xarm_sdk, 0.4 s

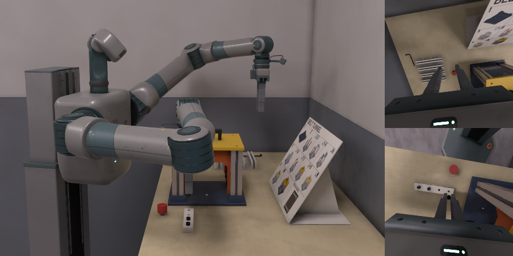R 386 -78 90, 0 0 -100, -22 98 0, 12. L 564 450 277, 0 0 -100, 21 -98 0, 42. Base. Camera 719 -1487 580, -22 96 -20, 97 22 0
right.set_servo_cartesian([386.0, -78.1, 90.1, 179.9, 0.2, -167.5])
right.set_gripper_position(77)
left.set_servo_cartesian([564.5, 450.1, 277.4, 179.9, 0.1, 12.1])
left.set_gripper_position(277)
base.move(0.0, 0.0, 0.0)

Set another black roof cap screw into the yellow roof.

right.set_servo_cartesian([370.0, -51.1, 224.9, 179.6, -0.1, -152.8])
right.set_gripper_position(0)
left.set_servo_cartesian([564.4, 450.3, 277.5, 180.0, 0.1, 12.1])
